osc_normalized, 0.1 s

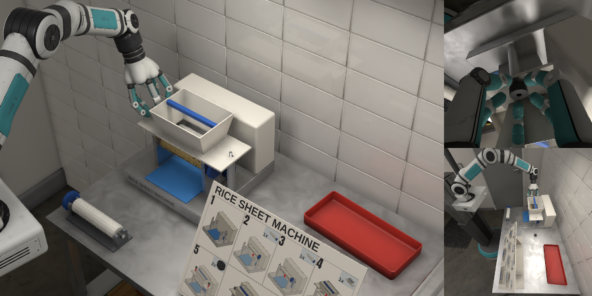R 671 234 194, 6 -37 -93, 41 -84 36, 40, tips 0 -28 146, 27 -9 146, 16 22 146, -17 23 146, -26 -9 146. Base. Camera -195 -1189 1438, 47 60 -65, 78 -63 -3

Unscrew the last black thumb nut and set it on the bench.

[0.000, -0.007, -0.012, 0.032, -0.090, -0.236, 0.50, 0.000, 0.000, 0.000, 0.000, 0.000, 0.000, 0.000, 0.000, 0.000, 0.000, 0.000, 0.000, 0.000, 0.000, 0.000, 0.000, 0.000, 0.000]
